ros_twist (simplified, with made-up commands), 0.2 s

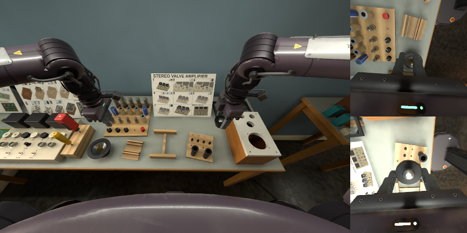R 427 -199 1104, -1 0 -100, -100 -1 1, 57. L 427 286 1091, 0 0 -100, -100 0 0, 18. Base. Head 0 52. Camera 131 0 1509, 61 0 -79, 0 -100 0

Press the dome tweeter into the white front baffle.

right_twist: {linear: {x: 0.004, y: -0.010, z: -0.003}, angular: {x: 0.01, y: 0.01, z: 0.00}}
right_gripper: {position: 0.047}
left_twist: {linear: {x: 0.004, y: -0.010, z: 0.001}, angular: {x: 0.01, y: 0.00, z: 0.00}}
left_gripper: {position: 0.018}
cmd_vel: {linear: {x: -0.019, y: 0.025}, angular: {z: -0.01}}
head: {pan: 0.00, tilt: 0.00}
